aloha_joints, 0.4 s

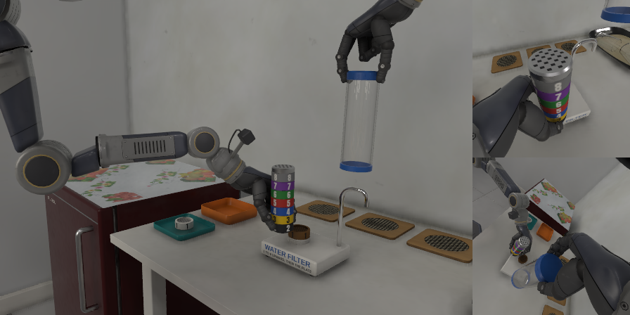R joints -9 101 91 43 -64 -116 -113, 592 -218 399, -1 0 -100, 2 100 0, 52, tips 16 13 124, 24 79 125, 6 80 126, -10 43 56, -22 42 51. L joints -26 19 0 74 10 -45 33, 536 -80 94, 0 -54 -84, -100 0 0, 40, tips 15 -19 124, 23 -74 125, 6 -74 125, -10 -41 57, -22 -41 52. Torso joints 656. Base. Camera -76 -592 388, 67 72 -19, 73 -68 1
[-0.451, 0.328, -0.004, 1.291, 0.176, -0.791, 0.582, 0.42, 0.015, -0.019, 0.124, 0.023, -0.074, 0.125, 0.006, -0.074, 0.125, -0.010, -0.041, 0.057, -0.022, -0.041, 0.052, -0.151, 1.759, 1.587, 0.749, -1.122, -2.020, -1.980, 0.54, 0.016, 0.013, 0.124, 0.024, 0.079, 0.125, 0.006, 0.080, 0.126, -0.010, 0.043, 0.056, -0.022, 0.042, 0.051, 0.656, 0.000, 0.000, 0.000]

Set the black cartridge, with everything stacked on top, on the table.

[-0.496, 0.162, -0.022, 1.451, 0.117, -0.777, 0.665, 0.27, 0.018, -0.054, 0.113, 0.022, -0.056, 0.121, 0.006, -0.057, 0.120, -0.011, -0.042, 0.056, -0.022, -0.042, 0.051, -0.151, 1.759, 1.587, 0.748, -1.122, -2.019, -1.979, 0.38, 0.018, 0.052, 0.113, 0.022, 0.058, 0.121, 0.006, 0.060, 0.120, -0.010, 0.043, 0.056, -0.022, 0.042, 0.051, 0.656, 0.000, 0.000, 0.000]
